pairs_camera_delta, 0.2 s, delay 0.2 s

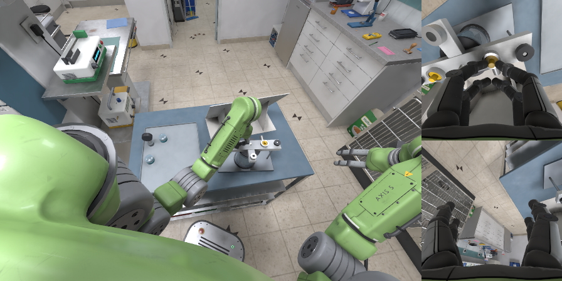R 504 80 523, 30 22 93, -89 -27 36, 126, tips 18 -74 147, 18 74 147, -18 74 147, -18 -74 147. L 124 -7 743, 5 36 93, -96 -25 15, 11, tips 18 13 146, 18 -14 147, -18 -8 145, -18 8 145. Base. Head 23 57. Camera 825, 0 -54 -84

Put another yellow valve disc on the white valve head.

R: position x=+0 y=+0 z=+0 rotation rx=-0.1 ry=+0.0 rz=+0.0 thumb thumb_x=+0 thumb_y=+0 thumb_z=+0 ring ring_x=+0 ring_y=+0 ring_z=+0 | L: position x=+0 y=+0 z=+0 grip=+13 thumb thumb_x=+0 thumb_y=+6 thumb_z=+0 index index_x=+0 index_y=-6 index_z=+0 middle middle_x=+0 middle_y=-9 middle_z=+1 ring ring_x=+0 ring_y=+9 ring_z=+1 | head pan=-0.1 tilt=+0.0
